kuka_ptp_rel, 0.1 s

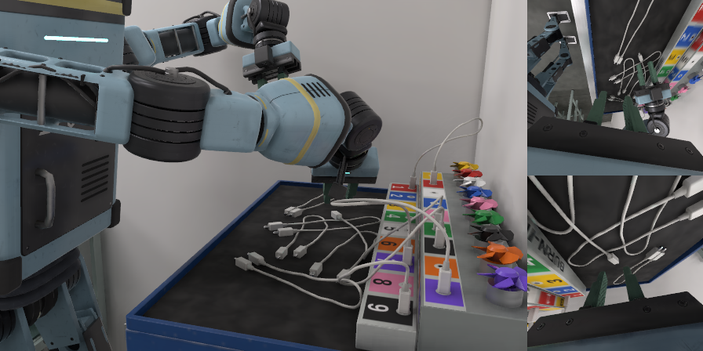R joints 86 -8 -86 45 -69 61 -58, 502 184 47, -13 63 -77, -98 -20 0, 30. L joints 128 74 -108 125 -66 66 -55, 364 248 205, 18 -48 -86, 94 -16 29, 30. Torso joints 518. Base. Camera 575 -730 310, -22 94 -24, 97 23 0

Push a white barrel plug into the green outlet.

R: PTP_REL {A1 -0.83, A2 -0.51, A3 -0.11, A4 -1.13, A5 -0.12, A6 -0.33, A7 -0.97}
R: GRIP(26.0)
